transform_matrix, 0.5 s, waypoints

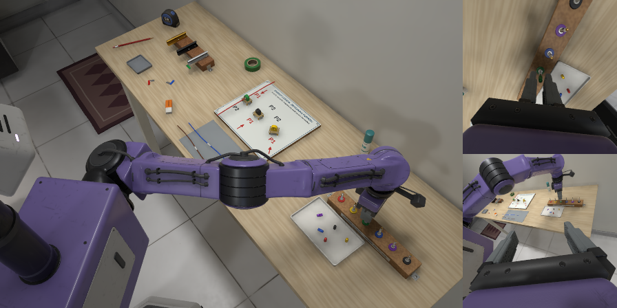R 401 -70 354, 18 88 -45, 95 -27 -17, 94. L 641 350 78, 0 0 -100, -51 -86 0, 17. Camera 448 -180 1014, -16 58 -80, 98 16 -8
right matrix: 0.270 0.947 0.175 0.401 0.393 -0.275 0.878 -0.070 0.879 -0.168 -0.446 0.354; gripper: 0.094
left matrix: 0.859 -0.512 0.005 0.641 -0.512 -0.859 0.000 0.350 0.004 -0.002 -1.000 0.078; gripper: 0.017

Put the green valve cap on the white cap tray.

right matrix: 0.270 0.947 0.176 0.401 0.392 -0.275 0.878 -0.071 0.879 -0.168 -0.446 0.354
left matrix: -0.154 -0.988 0.002 0.642 -0.988 0.154 0.000 0.349 0.000 -0.002 -1.000 0.078
